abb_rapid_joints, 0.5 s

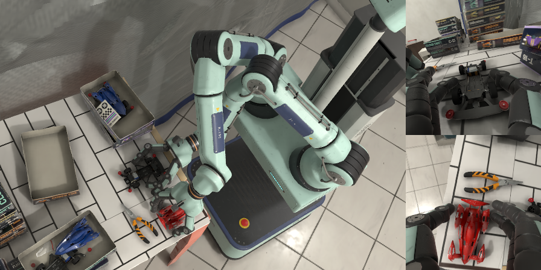R joints -20 50 20 108 113 -54 15, 593 64 29, 43 -2 -90, 11 -99 7, 80, tips 0 -52 177, 15 49 178, -15 51 179. L joints -65 75 -17 119 81 -84 105, 575 -121 19, 98 0 -21, -4 -99 -15, 94, tips 0 47 178, 15 -93 177, -15 -46 178. Torso joints 384. Camera 978 395 1547, -38 -31 -87, -83 52 17
T_ROB_R: MoveAbsJ [-19.8,49.6,19.9,108.0,112.9,-53.6,14.8], vmax, fine, tool0;
T_ROB_R: g_MoveTo 79.5;
T_ROB_R: Set_thumb [0.0,-52.0,176.7];
T_ROB_R: Set_index [15.2,49.4,178.1];
T_ROB_R: Set_middle [-15.2,50.6,178.6];
T_ROB_L: MoveAbsJ [-65.0,75.0,-17.0,119.0,81.1,-83.6,105.3], vmax, fine, tool0;
T_ROB_L: g_MoveTo 93.9;
T_ROB_L: Set_thumb [0.0,47.0,177.6];
T_ROB_L: Set_index [15.2,-93.1,177.0];
T_ROB_L: Set_middle [-15.2,-45.9,178.3];
Set_torso [383.6];

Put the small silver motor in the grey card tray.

T_ROB_R: MoveAbsJ [-19.8,48.9,20.3,107.8,114.2,-54.1,13.8], vmax, fine, tool0;
T_ROB_R: g_MoveTo 88.5;
T_ROB_R: Set_thumb [0.0,-56.7,176.7];
T_ROB_R: Set_index [15.2,55.1,178.1];
T_ROB_R: Set_middle [-15.2,54.5,178.6];
T_ROB_L: MoveAbsJ [-64.8,75.2,-16.9,118.9,81.1,-83.3,105.0], vmax, fine, tool0;
T_ROB_L: g_MoveTo 78.6;
T_ROB_L: Set_thumb [0.0,37.3,176.5];
T_ROB_L: Set_index [15.2,-93.5,176.8];
T_ROB_L: Set_middle [-15.2,-27.0,175.5];
